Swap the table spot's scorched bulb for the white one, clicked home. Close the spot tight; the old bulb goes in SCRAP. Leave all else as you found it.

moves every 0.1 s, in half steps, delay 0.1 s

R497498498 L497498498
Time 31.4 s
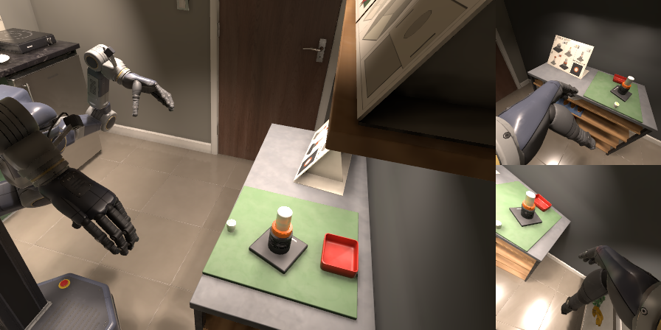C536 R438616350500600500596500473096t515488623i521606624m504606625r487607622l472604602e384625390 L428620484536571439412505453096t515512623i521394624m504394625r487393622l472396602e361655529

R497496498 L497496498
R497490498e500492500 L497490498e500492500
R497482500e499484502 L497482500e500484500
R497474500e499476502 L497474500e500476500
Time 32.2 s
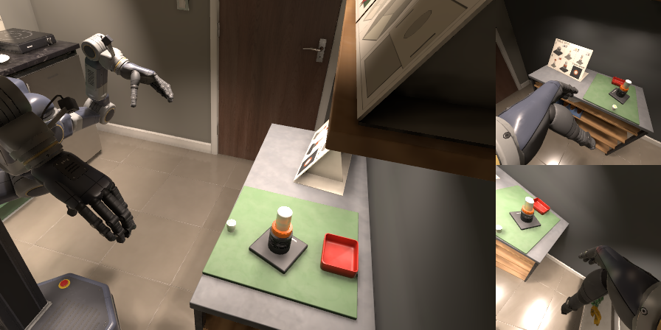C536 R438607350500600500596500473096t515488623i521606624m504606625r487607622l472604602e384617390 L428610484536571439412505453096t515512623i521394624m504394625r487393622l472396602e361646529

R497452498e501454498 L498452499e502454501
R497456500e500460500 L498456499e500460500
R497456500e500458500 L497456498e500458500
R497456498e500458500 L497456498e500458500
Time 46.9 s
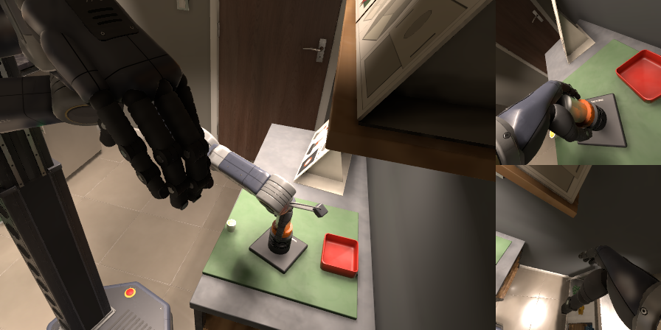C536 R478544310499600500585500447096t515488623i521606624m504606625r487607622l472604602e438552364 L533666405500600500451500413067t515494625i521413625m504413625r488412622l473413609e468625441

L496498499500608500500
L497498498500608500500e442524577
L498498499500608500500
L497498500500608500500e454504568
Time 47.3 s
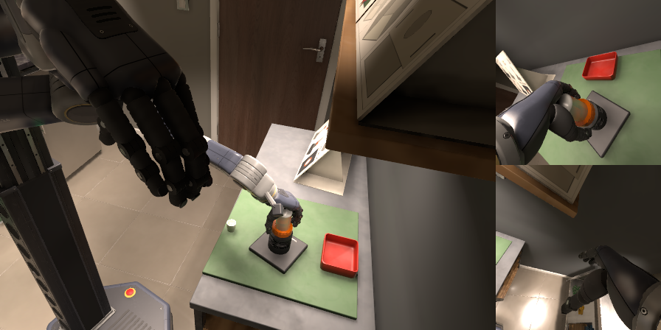C536 R478544310499600500585500447096t515488623i521606624m504606625r487607622l472604602e438552364 L532666405499600500403499477066t515494625i521413625m504413625r488412622l473413609e455630457

L497498500498608499500
L497498500498606499500
L499498502500602500500e523456564
L499500502499600502500
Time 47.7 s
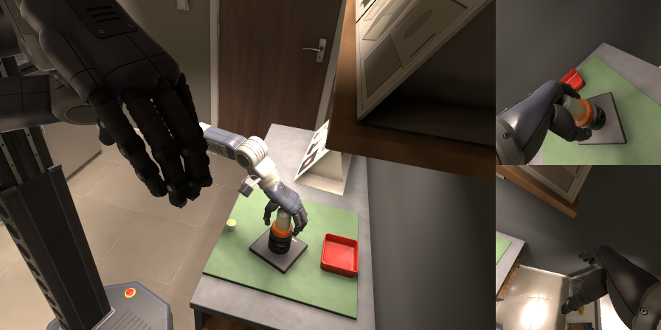C536 R478544310500600500585500447096t515488623i521606624m504606625r487607622l472604602e438552364 L532666405500600501416500554066t515494625i521413625m504413625r488412622l473413609e453626471

L500498503499596502500
L502496501499594502500
L500496500499596502500
L498496499499600502500
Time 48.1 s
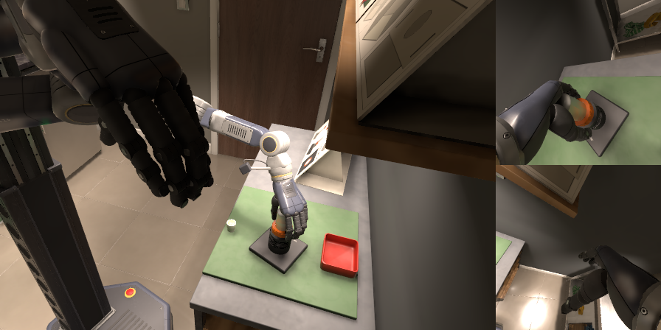C536 R478544310500600500585500447096t515488623i521606624m504606625r487607622l472604602e438552364 L532666405499600501472499596066t515494625i521413625m504413625r488412622l473413609e465615475

L498496499498604499500
L500496497498608499500i500501500m500502500r500501500l499501500
L497496498498610499500t500496500i500505500m500505500r500505500l499505500
L497496498498608499500
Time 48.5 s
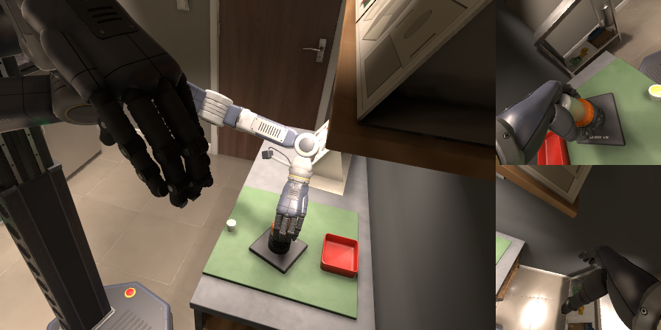C536 R478544310500600500585500447096t515488623i521606624m504606625r487607622l472604602e438552364 L532666405500600500550500587064t515493625i521414625m504415625r488414622l473415609e482604460

L497496498500574500500t500496500i500505500m500505500r500505500
L497494498500530500500t500496500i500504500m500504500r500504500
L495498503500504500500t500501500
L496498505500496500500t500494500i500502500m499500500r500505500l500503500
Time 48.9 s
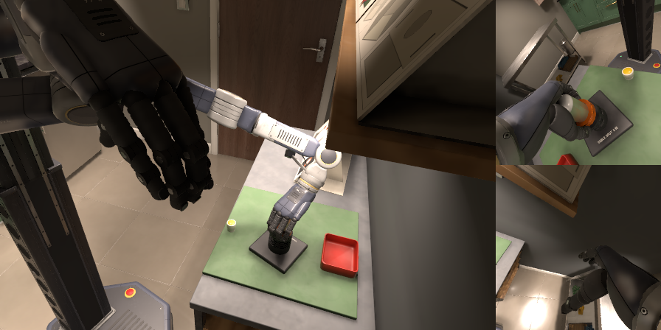C536 R478544309499600500585500447096t515488623i521606624m504606625r487607622l472604602e438552364 L532665404500600500576501565056t515490625i521419625m504420625r488419622l472418609e488599450

L498500503501464498500t501486499i500506500m500502500e486510540
L497500500503422500500t501478497i500511499m500505499
L496498502500398500500t501481497
L496500502500392500500t502480497i500514498m500509498r500503500l500504500e422558586
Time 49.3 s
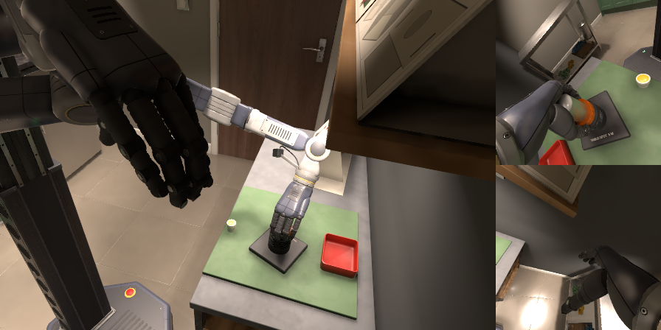C536 R478544310500600500585500447096t515488623i521606624m504606625r487607622l472604602e438552364 L533666405500600501546500589052t514487624i521419626m504419625r488423622l472421609e483602459

L496500499501392498500t503484498i500512499
L496498499501396498500t503487499i499510499m500507499
L496498499500402500500t503490499i499509499m500505500
L496500499500406500500t502492499i499508499e448532515
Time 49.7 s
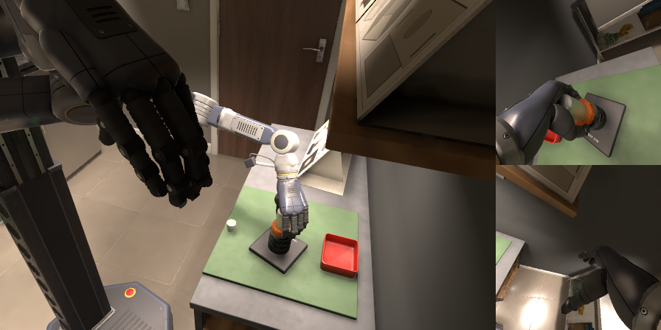C536 R478544310499600500585500447096t515488623i521606624m504606625r487607622l472604602e438552364 L532665405499600500461500592052t514487625i521419626m503420625r488426622l472424609e463616476

L496500499501408498500t502493499i500507499
L496498499501408498500m501505499
L496498499500406500500t502494500i499506500
L496498499502400501500i499507500
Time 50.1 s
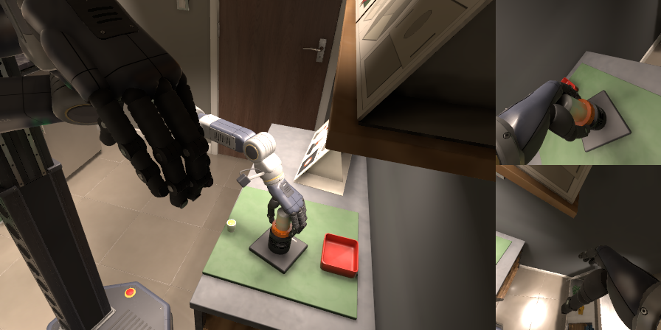C536 R478544310499600500585500447096t515488623i521606624m504606625r487607622l472604602e438552364 L532665405500600500416500554053t514488624i521419625m504420625r488426622l472424609e456622475

L496498499503394500500t502493500
L496498499503390500500t502491499i500508499e528514428
L496498499503390500500
L496498499503390500500t501491499
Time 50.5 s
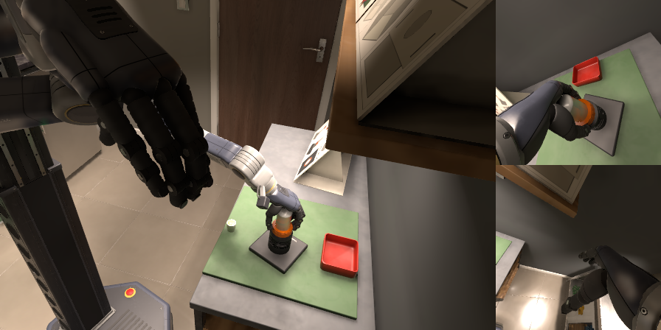C536 R478544310500600500585500447096t515488623i521606624m504606625r487607622l472604602e438552364 L533665405499600499405499468053t515488624i521420625m504420625r488426622l472424609e458629457

L496498499503390500500e565476417
L496498499502390501500
L496498499502390501500
L497498498502392501500i499506500m500503500
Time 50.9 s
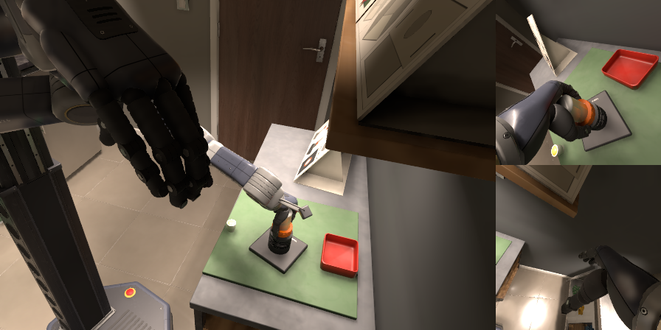C536 R478544310500600500585500447096t515488623i521606624m504606625r487607622l472604602e438552364 L532665405500600500460499408053t515489624i521420625m504421625r488426622l472424609e470623438

L498496499501394498500e546448419
L497498498501428498500
L496498499500472500500t502492499
Lt502493500i499506499
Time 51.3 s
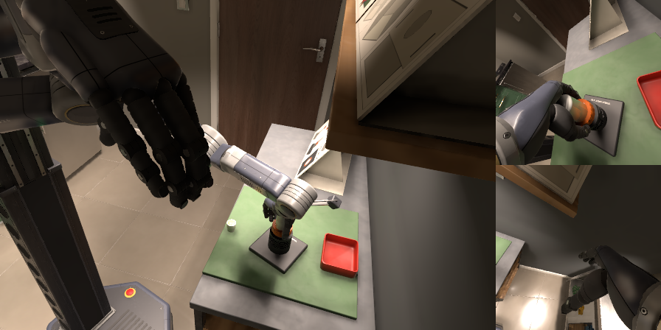C536 R478544310500600500585500447096t515488623i521606624m504606625r487607622l472604602e438552364 L532665405500600500512500401053t515488624i521419626m504420626r488426622l472424609e476616427

Lt501493500
Lt500493500
Lt500497500i500502500m500501500
L498498499500502500500t500500499i500499500m500499500l500499500
L498498499500504500500t500502500i500498501m500498500r500498500l500498500
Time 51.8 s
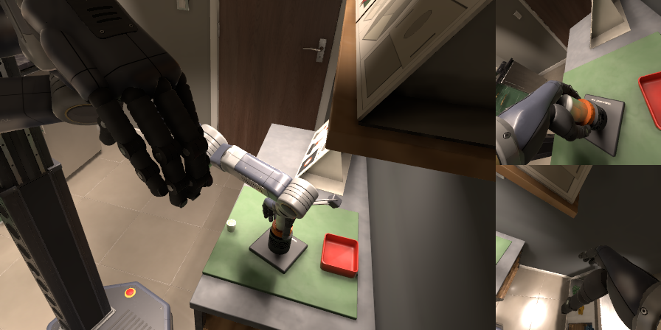C536 R478544310500600500585500447096t515488623i521606624m504606625r487607622l472604602e438552364 L532665405500600500511500401054t516489624i521419625m504420626r488426622l472424609e476616427

L497498500500506500500t500503500i500497500m500497500r500496500l500496500
L497498500498538499500t500504500i500496500m500496500r500495500l500495500
L499498502498580499500t500504500i500496500m500494500r500488500l500488500
L496498502501604498500i500497500l501492500
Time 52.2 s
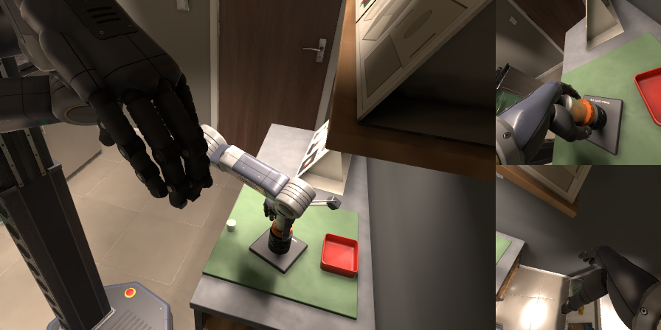C536 R478544310499600500585500447096t515488623i521606624m504606625r487607622l472604602e438552364 L533665405500600499490499401062t516492624i521415626m504416626r488421622l472419609e472621434

L494498501501608498500t499501500e456536585
L496498499500608500500l500498500
L497498500500608500500
L497498498500608500500e442518577
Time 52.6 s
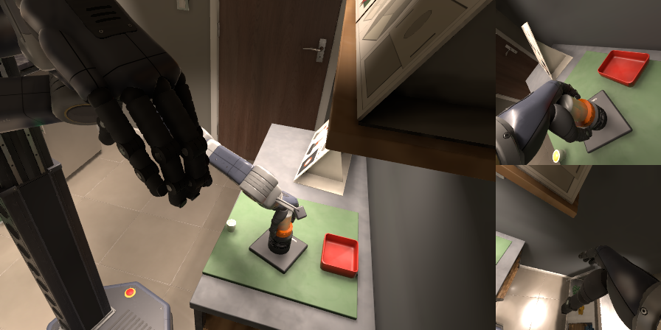C536 R478544310500600500585500447096t515488623i521606624m504606625r487607622l472604602e438552364 L532665405500600500420500439067t515494624i521413626m504412626r488412622l473411609e461628452

L497498498500608500500
L497498500500608500500e463496570
L497498500498608499500
L499498502498602499500e508464567
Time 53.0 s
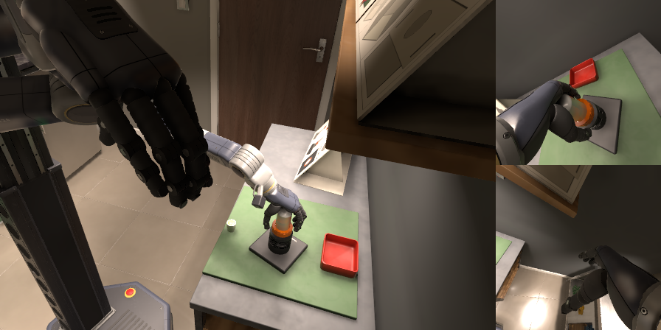C536 R478544310500600500585500447096t515488623i521606624m504606625r487607622l472604602e438552364 L532665405500600501401499517067t515494624i521413626m504412626r488412622l472410609e452628467

L500500503499598502500
L499500504499594502500
L500498503499594502500
L500496500500594500500
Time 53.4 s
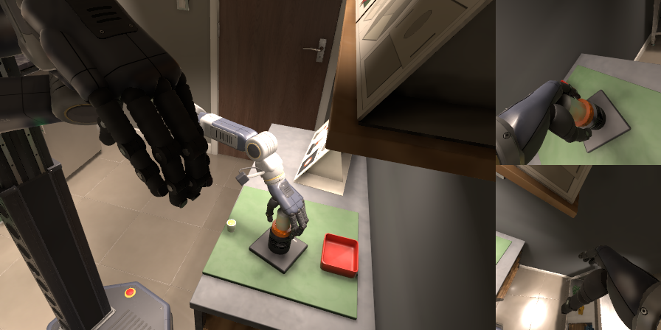C536 R478544310500600500585500447096t515488623i521606624m504606625r487607622l472604602e438552364 L532666405500600501432499573067t515494624i521413626m504412626r488412622l472410609e458620476

L500494500499598502500
L498496499499602502500
L500496497497606500500
L498496499498608499500t500494500i500504500m500505500r500505500l500505500
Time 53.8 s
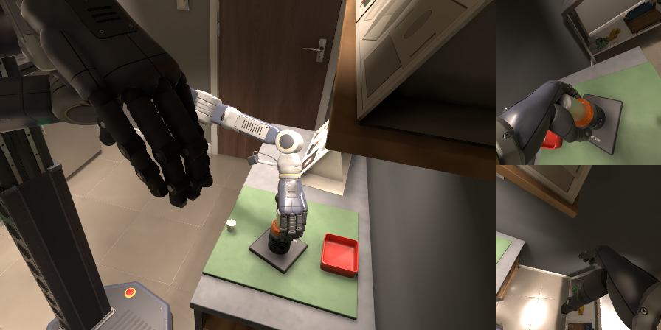C536 R478544310500600500585500447096t515488623i521606624m504606625r487607622l472604602e438552364 L532666405499600501499499600067t515494624i521413626m504412626r488412622l472410609e471610473

L498496499498610499500e579438399
L497496498498598499500t500494500i500504500m500505500r500505500l500505500
L497494498498556499500t500496500i500504500m500505500r500504500l500503500
Lt500499500i501500500m500501500r500505500l500504500
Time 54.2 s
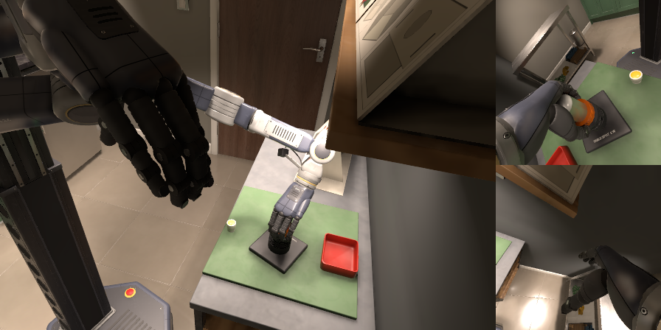C536 R479544310500600500585500447096t515488623i521606624m504606625r487607622l472604602e438552364 L532665405500600500574501568057t515489624i521417626m504418626r488418622l472416609e488598451

Lt500493500i500502500m500501499
L496498502501488498500t500485499i500506500m500502499l500502500
L497500500503448500500t501478497i499510499m500505499
L496500499502410501500e448544589
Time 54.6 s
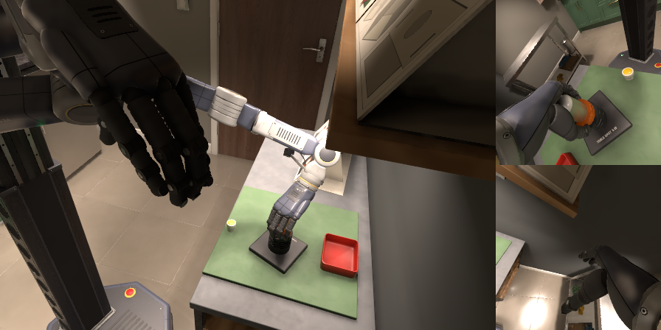C536 R478544310500600500585500447096t515488623i521606624m504606625r487607622l472604602e438552364 L532665405500600500573500568053t515487624i521419626m504419625r488422622l472420609e487598452

L494498501500394500500t502479496i500512498m500507499r500503500l500503500
L494498501500392500500t502482497i500511499e423550582
L496500499500392500500t502485498i500509499m500506499
L494500498501396498500t502488499i499508500m500505500e421556532
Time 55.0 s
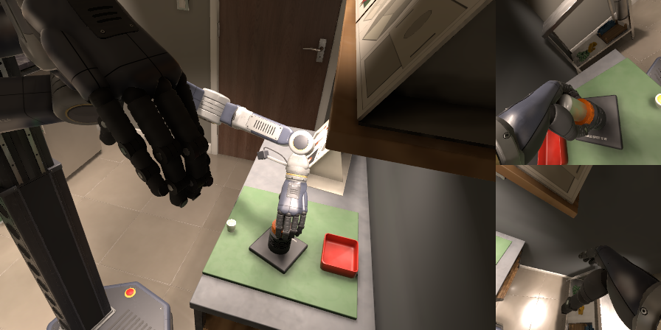C536 R478544310499600500585500447096t515488623i521606624m504606625r487607622l472604602e438552364 L532665405499600500498500600052t514485624i521418625m504419625r488425622l472422609e469611474

L497498498501400498500t502490499i499507499
L497500498500404500500t502491499i500506499
L496500499500406500500t502492499m501504499
L497498500503406500500i500505500
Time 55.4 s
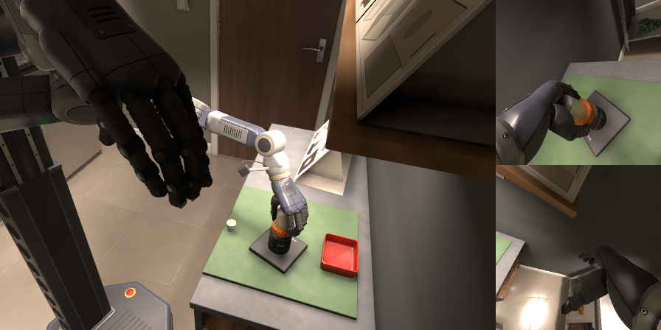C536 R478544310500600500585500447096t515488623i521606624m504606625r487607622l472604602e438552364 L532665405499600500438500578052t515487624i521418625m503419626r488425622l472423609e458619476

L498498499503402500500t502493499
L497498500503396500500t502491499i499506500
L497498500503392500500t502489500
L497500500503390500500t502488499i499507499e541504428
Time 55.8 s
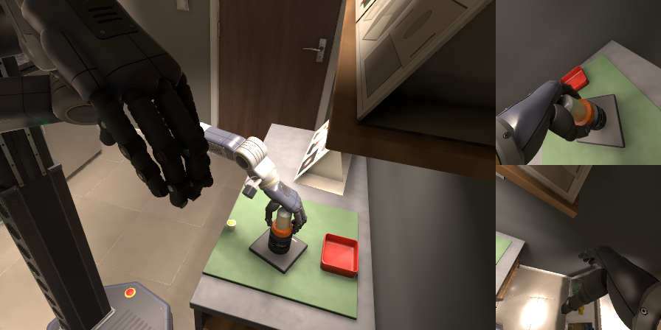C536 R478544310499600500585500447096t515488623i521606624m504606625r487607622l472604602e438552364 L532665405499600499400499506053t515487624i521418625m504419625r488425622l472423609e453630461

L497500500503390500500t501489499
L497498500503390500500i500506500
L497498500503390502500t501490499m500504500e568468416
L497498500502392501500
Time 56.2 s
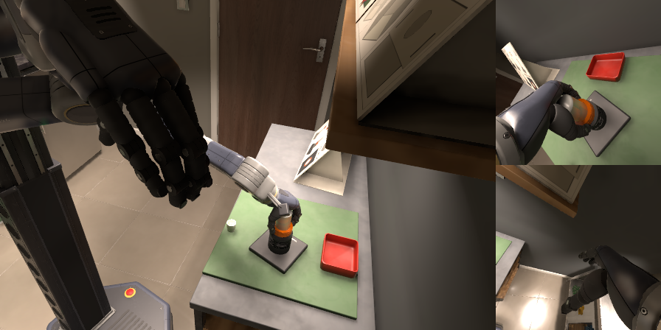C536 R478544310500600500585500447096t515488623i521606624m504606625r487607622l472604602e438552364 L532665405500600499428499431053t516487624i521418625m504420625r488425622l472423609e465626445

L497498500503396500500
L497498500502404501500m500503499
L496498499500416500500t501490499e548446449
L496498502500446500500t501491499i500505499e539454480
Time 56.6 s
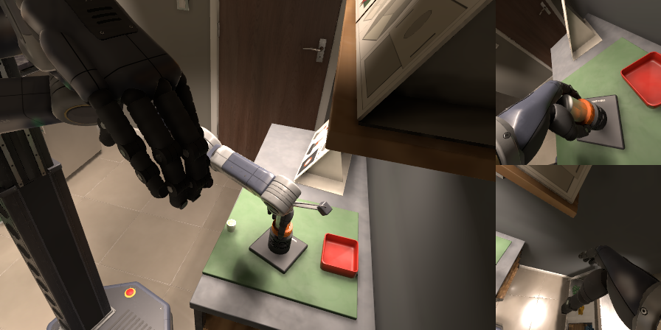C536 R478544310500600500585500447096t515488623i521606624m504606625r487607622l472604602e438552364 L532665405500600500487500401053t516487624i521419626m504420625r488425622l472423609e473620431

Lt500491499
L496498502t500489499i499506500
Lm500503500
Lt500491499i499505500
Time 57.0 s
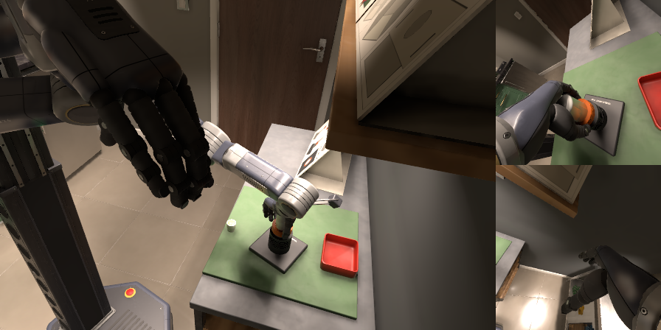C536 R478544310499600500585500447096t515488623i521606624m504606625r487607622l472604602e438552364 L532665405499600500511500401053t516487624i521419625m504420625r488425622l472423609e477615429

Lt500497500i500502500m500501500
L497498500500502500500t500501500i500499500m500499500r500499500l500499500
Lt500502500i500498500m500498500r500498500l500498500
L497498500500508500500t500503500i500497500m500496500r500496500l500496500
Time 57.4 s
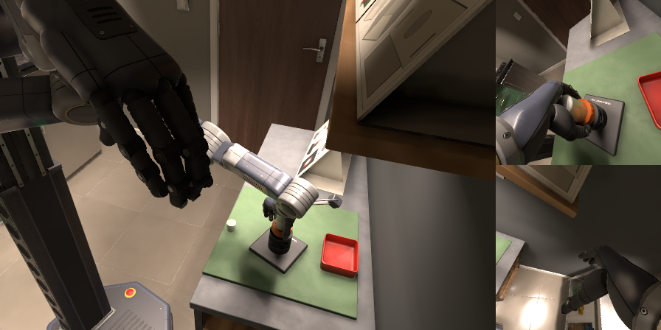C536 R478544310500600500585500447096t515488623i521606624m504606625r487607622l472604602e438552364 L532665405499600500510500401056t516489624i521418626m504419625r488424622l472422609e477615429

L497498500498544499500t500504500i500496500m500495500r500495500l500495500
L497498500498584499500t499505500i500496500m500495500r500489500l500490500e475532564
L496498502500604500500t499503500
L496498502501608498500
